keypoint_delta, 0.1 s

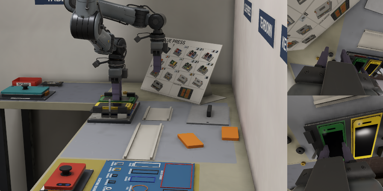R -114 495 1912, 0 100 0, -12 0 -99, 44. L 56 413 2070, 0 100 0, -13 0 -99, 42. Base. Camera 556, 0 25 97, 100 1 0

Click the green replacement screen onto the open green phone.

R499513499 L500500500 B500500500
